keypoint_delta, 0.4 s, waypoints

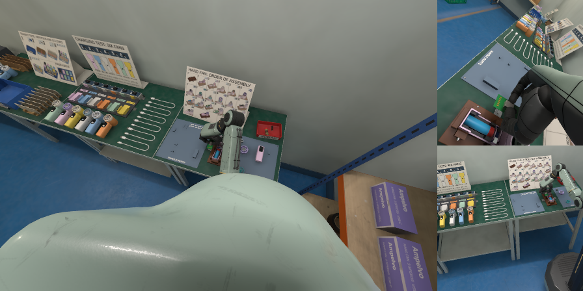R -41 764 455, 7 100 -1, -93 6 35, 2, tips 22 41 128, 25 69 130, 8 54 76, -13 52 68. Base. Head 19 60. Camera 1649, 0 87 50, 100 0 0

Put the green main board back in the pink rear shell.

R527509464506500497514501494t501504498i501496498m500499501r500500500 B500500500 E499500
